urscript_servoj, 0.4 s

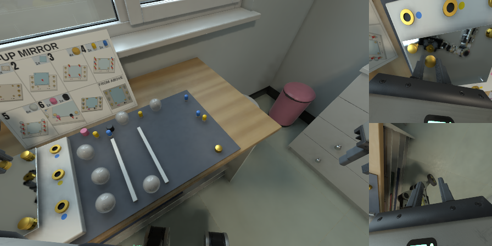R joints 98 94 -104 126 85 -85 55, 301 -384 155, 0 0 -100, -38 -92 0, 36. L joints 104 110 -117 112 -99 80 106, 252 509 104, 0 -1 -100, -98 -21 0, 25. Torso joints 403. Base. Head 5 52. Camera 115 6 509, 61 5 -79, 8 -100 0
servoj([1.7043, 1.6483, -1.8234, 2.2059, 1.4897, -1.4785, 0.9538]) # right
rq_move(172) # right
servoj([1.8198, 1.9213, -2.0336, 1.9494, -1.7302, 1.3940, 1.8454]) # left
rq_move(197) # left
set_torso([0.403])
set_base([0.000, 0.000, 0.0000])
set_head([0.0790, 0.9069])

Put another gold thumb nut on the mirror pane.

servoj([1.7009, 1.6472, -1.8271, 2.2044, 1.4860, -1.4730, 0.9538]) # right
servoj([1.8441, 1.9650, -2.0180, 1.6390, -1.6916, 1.3890, 1.6541]) # left
rq_move(255) # left
set_torso([0.405])
set_base([0.000, 0.000, -0.0001])
